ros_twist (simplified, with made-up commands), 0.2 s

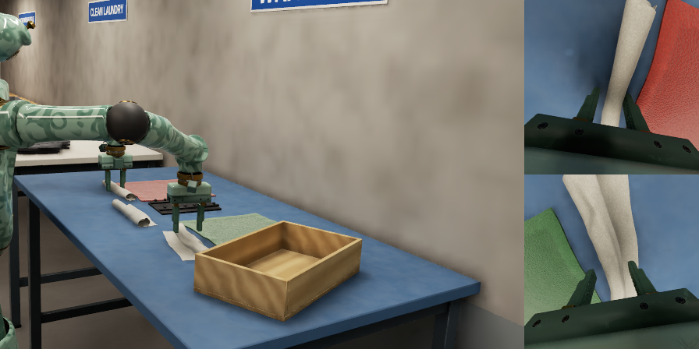R 553 -297 44, -1 0 -100, -99 14 1, 55. L 553 304 21, 0 0 -100, 100 -1 0, 40. Base. Camera -99 -1630 496, 54 82 -20, 84 -54 6

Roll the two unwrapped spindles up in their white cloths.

right_twist: {linear: {x: -0.006, y: 0.005, z: -0.060}, angular: {x: 0.00, y: 0.00, z: 0.00}}
right_gripper: {position: 0.055}
left_twist: {linear: {x: 0.000, y: 0.000, z: 0.000}, angular: {x: 0.00, y: 0.00, z: 0.00}}
left_gripper: {position: 0.040}
cmd_vel: {linear: {x: 0.000, y: 0.000}, angular: {z: 0.00}}
